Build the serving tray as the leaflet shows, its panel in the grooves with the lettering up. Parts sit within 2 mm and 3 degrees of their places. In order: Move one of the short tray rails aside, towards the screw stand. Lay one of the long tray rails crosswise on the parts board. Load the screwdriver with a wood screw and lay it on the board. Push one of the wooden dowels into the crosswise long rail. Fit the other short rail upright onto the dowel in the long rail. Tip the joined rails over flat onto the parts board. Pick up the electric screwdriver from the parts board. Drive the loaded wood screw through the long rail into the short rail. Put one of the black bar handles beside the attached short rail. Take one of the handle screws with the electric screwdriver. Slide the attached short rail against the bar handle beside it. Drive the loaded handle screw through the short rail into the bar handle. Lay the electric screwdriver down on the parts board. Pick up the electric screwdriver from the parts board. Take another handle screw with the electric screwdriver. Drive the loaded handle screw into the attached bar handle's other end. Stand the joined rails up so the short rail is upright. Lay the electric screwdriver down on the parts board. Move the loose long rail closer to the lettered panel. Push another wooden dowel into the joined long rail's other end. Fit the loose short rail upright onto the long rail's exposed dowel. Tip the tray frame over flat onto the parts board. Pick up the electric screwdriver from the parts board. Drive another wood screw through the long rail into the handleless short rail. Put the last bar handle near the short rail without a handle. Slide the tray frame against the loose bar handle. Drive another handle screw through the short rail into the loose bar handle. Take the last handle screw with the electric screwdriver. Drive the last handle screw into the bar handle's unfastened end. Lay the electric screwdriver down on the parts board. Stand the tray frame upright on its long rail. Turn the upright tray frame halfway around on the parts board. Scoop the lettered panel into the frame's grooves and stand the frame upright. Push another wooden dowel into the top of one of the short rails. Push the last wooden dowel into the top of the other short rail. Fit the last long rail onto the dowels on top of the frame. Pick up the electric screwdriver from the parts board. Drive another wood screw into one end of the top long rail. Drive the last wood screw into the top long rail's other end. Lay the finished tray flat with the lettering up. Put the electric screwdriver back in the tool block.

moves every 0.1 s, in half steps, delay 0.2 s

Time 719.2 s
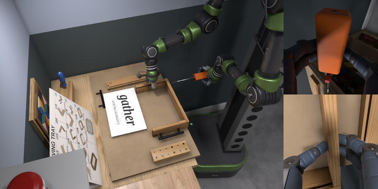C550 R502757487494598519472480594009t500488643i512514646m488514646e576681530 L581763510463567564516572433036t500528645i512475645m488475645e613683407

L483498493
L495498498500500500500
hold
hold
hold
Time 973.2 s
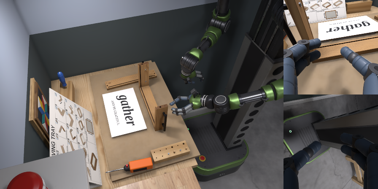C550 R572766503564574519576436493034t500474646i512525646m488525647e606703555 L531745434403516480482515597034t500526646i512475646m488475646e665696435

R467480491486546486500 L499490456515474531500
R466482489486546486500 L500492464511478526500
R465482485486544486500 L501492472509482518500
R464482481486544486500 L500494483504490511500
R462482477486544486500
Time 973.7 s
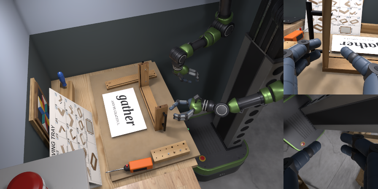C550 R566763500572569492566428478034t500474646i512525646m488525647e608704549 L531743427406502466466502594034t500526646i512475646m488475646e663697434

R462482476486544486500
R460484476487546488500
R460482476487546488500
R462484476486546486500
R462484476485544486500
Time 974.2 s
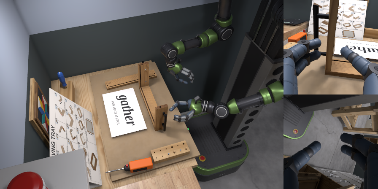C550 R557759495571559462549420466034t500474646i512525646m488525647e605705543 L531743426406500465465501594034t500526646i512475646m488475646e662697434

R462486476484544485500
R462486476484544485500
R463486475486544484500
R463486475486544484500
R463486475486542486500
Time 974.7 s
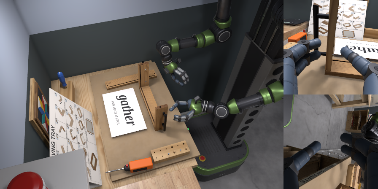C550 R549756489561546435528411463034t500474646i512525646m488525647e603705540 L531743426406500465465501594034t500526646i512475646m488475646e662697434

R473490484490530489500
R486494490
R495498498497506499500
hold
hold
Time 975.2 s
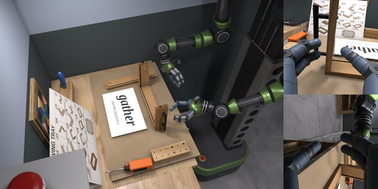C550 R544754485550538422515408465034t500474646i512525646m488525647e602705539 L531743426406500465465501594034t500526646i512475646m488475646e662697434

hold
hold
hold
R504498499
hold
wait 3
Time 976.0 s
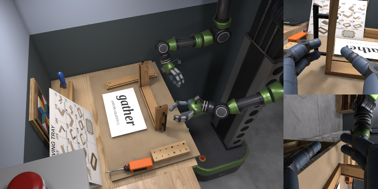C550 R544753485550538422515408465034t500474646i512525646m488525647e603705539 L531742426406500465465500594034t500526646i512475646m488475646e662697434

R488496491496514495500
R478492485490528489500
R467490480486540484500
R467488480483542483500
R468488482483544483500
R469488484483542481500
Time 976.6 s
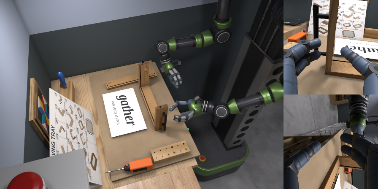C550 R539752482537529412502405469034t500474646i512525646m488525647e603705539 L531743426406500465465500594034t500526646i512475646m488475646e662697434

R469490485483542481500
R469492485481542481500
R469490485481542481500
R469490485481542481500
R472490487480542480500
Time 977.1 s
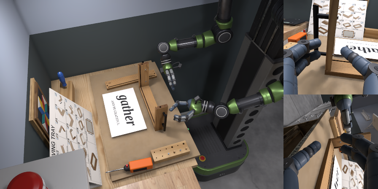C550 R532749478512514402482403484034t500474646i512525646m488525647e606705538 L531743426406500465465501594034t500526646i512475646m488475646e662697434

R474492492480540480500
R476492498477540478500
R477492500477538478500
R479494501477538478500
R479494501477538478500
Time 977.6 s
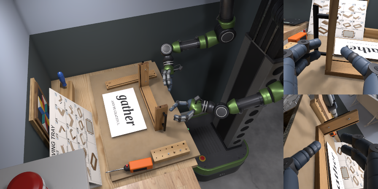C550 R526747476484499401466406506034t500474646i512525646m488525647e610704538 L531742426406500465465500594034t500526646i512475646m488475646e662697434

R480494503477538476500
R480492503477538476500
R482494504477538476500
R484494508475536477500
R485494512474534475500
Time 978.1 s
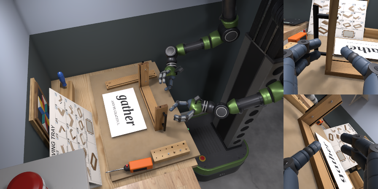C550 R521746477458489410456416531034t500474646i512525646m488525647e615703539 L531742426406500465465500594034t500526646i512475646m488475646e662697434

R487494517472534476500
R488496519472534476500
R488496519472532476500
R488496519472532474500
R488494519472532474500
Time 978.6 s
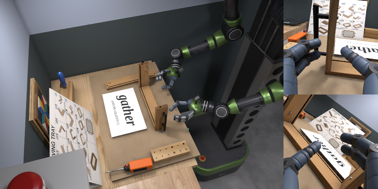C550 R517745481433483428453434559034t500474646i512525646m488525647e620701540 L531742426406500465465500594034t500526646i512475646m488475646e662697434

R488494521472532474500
R491494522472532474500
R490494525470530475500
R492496526470530475500
R493496528470528475500
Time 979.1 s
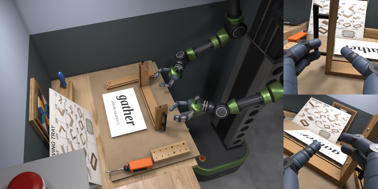C550 R514743485417484446458455578034t500474646i512525646m488525647e625700544 L531742426406500465465500594034t500526646i512475646m488475646e662697434

R494496530470528475500
R494496530467526473500
R492496531467526473500
R491494529470526475500
R492494526473524478500
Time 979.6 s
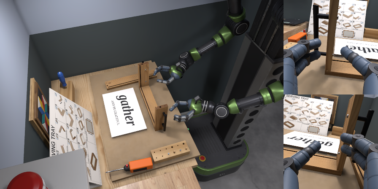C550 R512743492405492468470484594034t500474646i512525646m488525647e627698549 L531742426406500465465500594034t500526646i512475646m488475646e662697434

R495496523476520481500
R498498518482516485500
hold
hold
hold
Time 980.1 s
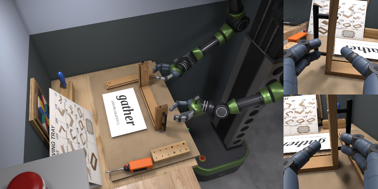C550 R511742496402500480480499598034t500474646i512525646m488525647e629696554 L531742426406500465465501594034t500526646i512475646m488475646e662697434

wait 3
L498500501
hold
L497500499
hold
hold
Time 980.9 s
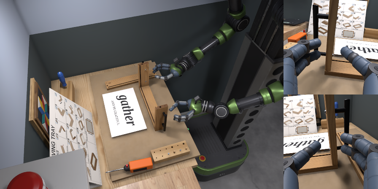C550 R511742496402500481481500598034t500474646i512525646m488525647e629696554 L530742426406500465465500594034t500526646i512475646m488475646e662697434

hold
R480500499t500503499i500497500m500497500 L483500495t500497500i500503500m500503500
R463500496t500508498i500496499m500495499 L467498491502498499500t500492498i500505499m500505499
R445500494t500502500i500498500m500497500 L452498483t500497500i500502500m500502500
R438500492499500498500t500508498i500495499m500494499 L446500481t500491497i500506498m500506498
R444500492t500498501i500500501m500500501 L451500481t500502501i500499501m500500501
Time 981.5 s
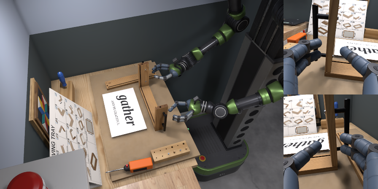C550 R506742496402500481481500598026t500479645i512522646m488522646e626698551 L526742424407500464464500593025t500521645i512479646m488478646e659699434

R455500493 L459498485i500499501
R473498495 L476500492
Rm500502500
hold
hold
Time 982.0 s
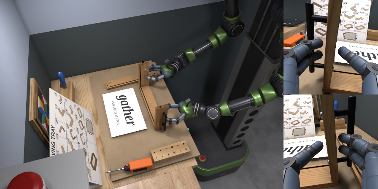C550 R498742494402500481481500598027t500478646i512522647m488521647e620701547 L519743421407500464464500593027t500522646i512478647m488478647e652701435

Rt500505500i500495500m500495500 Lt500496500i500505500m500505500
Lt500495500
Rt500506500i500494500m500494500 Lt500495500i500505500m500506500
Rt500506500i500494500m500494500 Lt500495500i500506500m500506500
Rt500506500i500494500m500494500 Lt500495500i500505500m500506500
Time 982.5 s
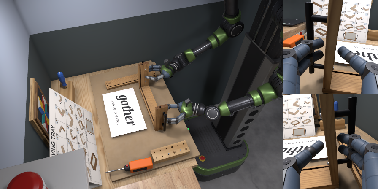C550 R497742494402501481481500598020t500481646i512518647m488518647e620701547 L519743421407500464464500593020t500519646i512482647m488482647e652701435

Rt500503500i500494500m500494500 Lt500495500i500506500m500506500
Rt500507497i500494498m500494498 Lt500494498i500505498m500506498
Rt500522489i500483492m500483492 Lt500480489i500516492m500517492
Rt500533479i500474486m500473486 Lt500468479i500526486m500527485
Rt500536475i500470483m500470483 Lt500465476i500529484m500530483
